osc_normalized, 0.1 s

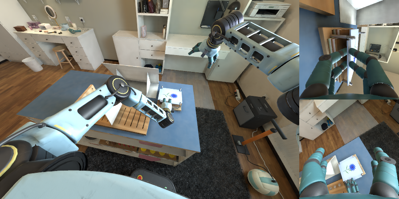R 732 -100 1156, 62 4 -79, -33 -89 -30, 112, tips 19 -66 131, 19 66 131, -19 66 131, -19 -66 131. L 602 38 859, 91 10 -41, 41 4 91, 0, tips 19 6 131, 19 -8 131, -19 -8 131, -19 6 130. Base. Head 17 50. Camera 129 22 1430, 62 19 -76, 29 -96 0

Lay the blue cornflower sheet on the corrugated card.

[0.000, 0.000, 0.000, 0.000, 0.000, 0.000, -1.00, 0.000, 0.000, 0.000, 0.000, 0.000, 0.000, 0.000, 0.000, 0.000, 0.000, 0.000, 0.000, 0.000, 0.000, 0.000, 0.000, 0.000, 0.000, 1.00, 0.000, 0.000, 0.000, 0.000, 0.000, 0.000, 0.000, 0.000, 0.000, 0.000, 0.000, 0.000, 0.000, 0.000, 0.000, 0.000, 0.000]
